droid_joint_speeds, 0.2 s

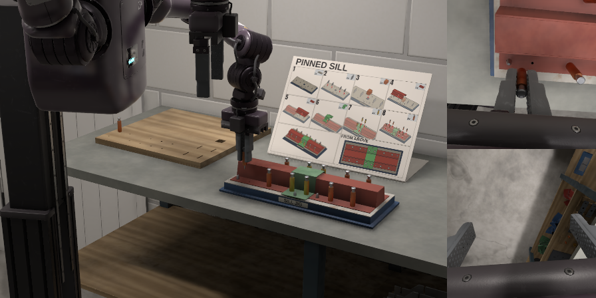R joints 2 137 27 126 -75 52 145, 350 -272 434, 0 0 -100, 0 100 0, 110. L joints 53 75 -75 126 -78 -20 25, 324 284 96, 1 0 -100, 92 -39 1, 11. Torso joints 841. Base. Camera 592 -1474 746, -17 93 -33, 98 18 -1

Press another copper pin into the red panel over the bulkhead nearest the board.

[0.01, 0.01, 0.00, 0.00, -0.01, 0.02, -0.01, 0.00, -0.04, -0.29, -0.03, -0.29, 0.02, -0.08, -0.03, 1.00, -0.005, 0.000, 0.000, 0.00]
